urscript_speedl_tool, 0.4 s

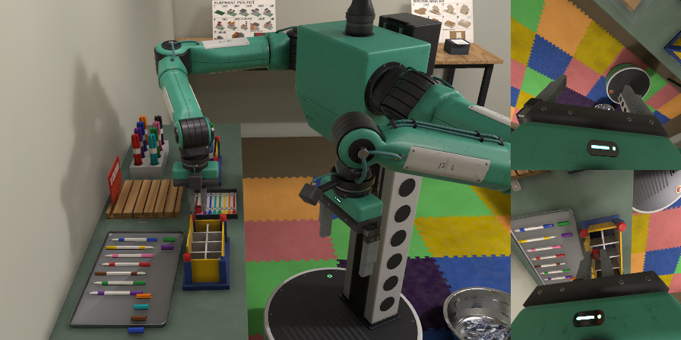R -147 697 1084, 0 100 1, 100 0 5, 17. L 156 530 689, 0 100 0, -44 0 90, 110. Base. Camera 850, 0 48 88, 100 0 0

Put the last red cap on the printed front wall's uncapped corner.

speedl(in_tool([-0.213, 0.090, 0.012, 0.00, 0.00, 0.00]), a=5) # right
rq_move(255) # right
speedl(in_tool([0.000, 0.000, 0.000, 0.00, 0.00, 0.00]), a=5) # left
rq_move(0) # left
set_base([0.000, 0.000, 0.000])
